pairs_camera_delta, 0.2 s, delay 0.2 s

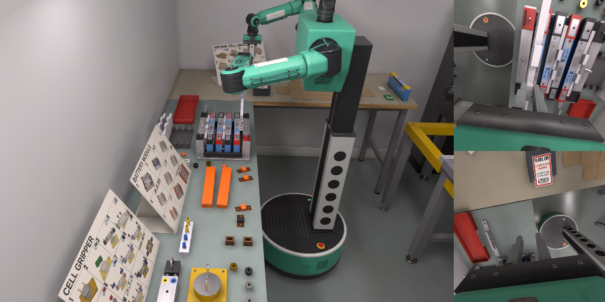R 156 -608 2217, 0 84 55, 100 2 -2, 26. L 83 -283 1877, -1 83 55, -100 -4 3, 13. Base. Camera 1056, 1 -84 -55

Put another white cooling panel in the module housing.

R: position x=+0 y=+0 z=-1 | L: position x=+0 y=+5 z=+4 grip=-13 | base forward=+0 left=+0 turn_left=+0.0
